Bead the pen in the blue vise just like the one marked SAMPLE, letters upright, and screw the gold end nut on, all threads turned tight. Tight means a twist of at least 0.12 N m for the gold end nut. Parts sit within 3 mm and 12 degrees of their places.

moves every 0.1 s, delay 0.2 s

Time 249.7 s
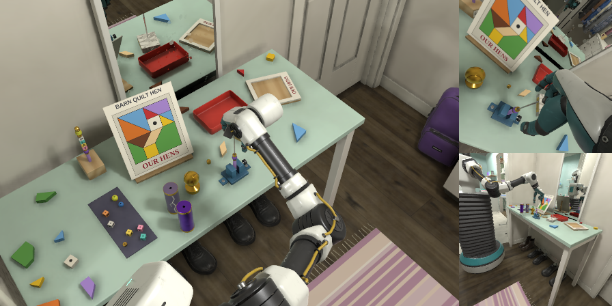C551 R498754473500600500438500579040t515507624i515582625m506544574r490540566l478539560e545737389

R456502467500489500500t500510500i500490500
R453508464500488500500t500509500i500495500
R453508464500488500500t500505500
R453510464499488500500i500495499m500500499r500500499l501500499
R453511465499488500500t500503500i500498500m499500500r500500499l501500500
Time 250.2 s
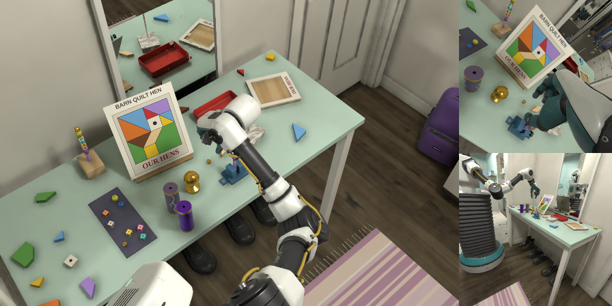C551 R478752458501600500425500566017t515523624i515568625m506544574r490540566l478539560e533748388

R454514466500488500500t500502500i500498500
R455517466500488500500t501507499i501495499m500500498r500500498l500500499
R457522467500488500500t500502500i500499500m500500501r500500501l500500501
R458526468500488500500t500505499i500495499m500500499r500500499l500500499
R461532470500488500500t499499501i499503501m500500502r500500501l500500501
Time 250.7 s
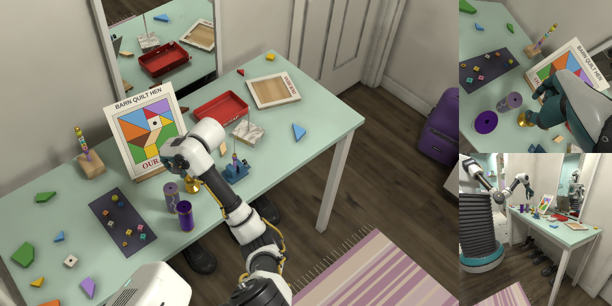C551 R454760441501600500413501548010t516528624i516563625m506544573r490540565l479539559e509762379

R465536473500488500500m500500501
R467539474500488500500
R470539477500489500500t500499500
R477534482500492500500
R486527488500495500500
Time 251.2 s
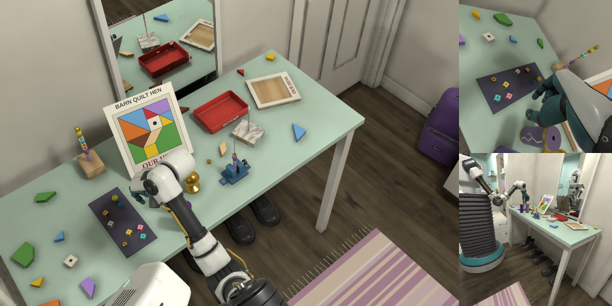C551 R435778427501600500404501529011t515528625i515565626m506543574r490540566l478539560e490771363

R494514494
hold
hold
hold
R499509499500500501500
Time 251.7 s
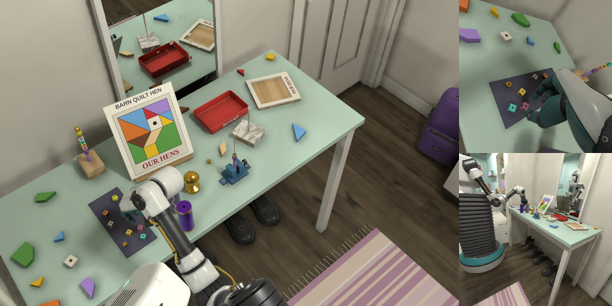C551 R430788424501600500403501522012t515528625i515565626m506543574r490540566l478539560e488773358

R499519499
R500521499
R500514499
R500507499
hold
